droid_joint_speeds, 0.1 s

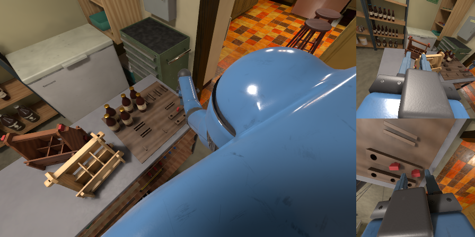R joints 38 32 58 0 -90 -70, 508 -548 81, 1 0 -100, 53 -85 0, 48. L joints 96 -6 143 100 -109 -40, 270 402 445, 96 -24 -13, -24 -97 5, 26. Torso joints 826. Base. Camera 78 -51 878, 37 -39 -84, -72 -69 0

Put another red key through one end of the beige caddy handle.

[0.00, 0.01, -0.17, 0.00, 0.16, -0.04, 0.49, 0.01, 0.00, 0.01, 0.01, 0.00, 0.01, 0.72, -0.001, 0.000, 0.000, 0.00]
